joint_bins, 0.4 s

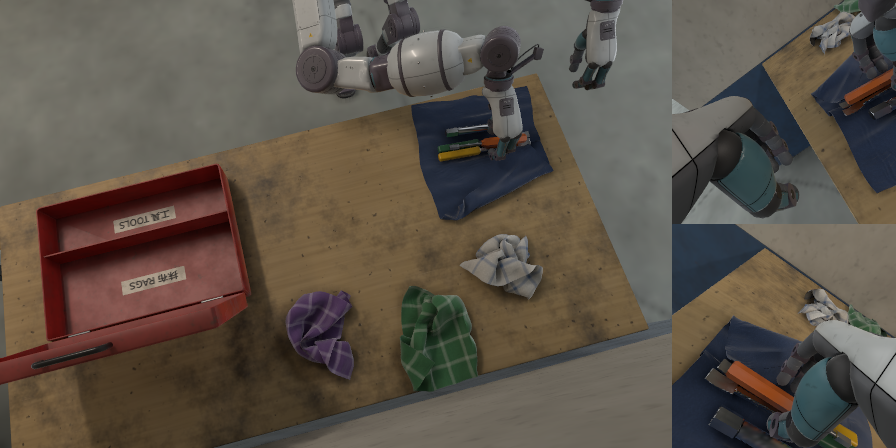R joints 98 13 -58 95 26 -102 63, 828 78 836, -1 -1 -100, 99 -13 -1, 39, tips 21 28 153, 30 87 155, 6 88 154. L joints 73 44 -14 116 46 -97 24, 745 319 894, 2 0 -100, -99 10 -2, 26, tips 21 -35 154, 30 -81 155, 6 -82 155. Torso joints 284. Base. Camera 1279 -448 2020, -29 5 -96, 30 95 -4

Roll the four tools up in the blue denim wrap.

132 129 133 133 132 120 126 82 128 128 128 128 128 128 128 128 128 129 127 127 129 127 127 129 81 128 131 128 128 126 128 128 125 128 128 128 128 128
